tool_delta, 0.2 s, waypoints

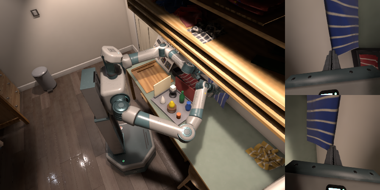R 507 1024 878, 80 54 26, 51 -84 16, 2. L 443 1024 1079, 81 53 26, -50 85 -16, 2. Base. Camera 1318, -8 75 66, 99 11 0

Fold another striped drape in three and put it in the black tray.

R500500500500500500501 L499500500500500500502 B485558521
